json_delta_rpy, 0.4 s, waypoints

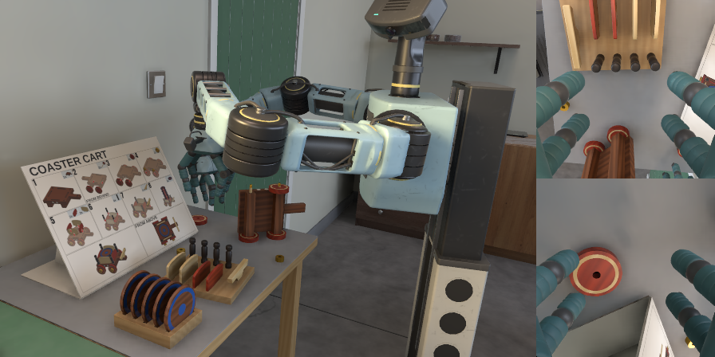R 566 -178 75, -17 12 -98, -80 57 20, 65, tips 19 -41 131, 19 40 131, -19 40 131, -19 -41 131. L 467 131 221, 0 0 -100, 99 -14 0, 58, tips 19 37 130, 19 -37 131, -19 -37 131, -19 37 131. Base. Camera 157 1051 533, 17 -94 -28, -98 -20 5

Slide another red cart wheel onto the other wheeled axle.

{"right": {"position": {"x": 31.3, "y": 9.8, "z": -11.5}, "rotation": {"roll": -6.9, "pitch": -9.6, "yaw": 4.5}, "grip": 0.59, "thumb": {"thumb_x": 0.0, "thumb_y": -0.2, "thumb_z": 0.0}, "index": {"index_x": 0.0, "index_y": 0.1, "index_z": 0.0}, "middle": {"middle_x": 0.0, "middle_y": 0.5, "middle_z": 0.0}, "ring": {"ring_x": 0.0, "ring_y": -0.4, "ring_z": 0.0}}, "left": {"position": {"x": 0.1, "y": 0.0, "z": 0.0}, "thumb": {"thumb_x": 0.0, "thumb_y": -0.2, "thumb_z": 0.0}, "index": {"index_x": 0.0, "index_y": -0.1, "index_z": 0.0}, "middle": {"middle_x": 0.0, "middle_y": -1.1, "middle_z": 0.0}, "ring": {"ring_x": 0.0, "ring_y": 1.1, "ring_z": 0.0}}, "base": {"forward": -0.1, "left": 0.0, "turn_left": 0.0}}
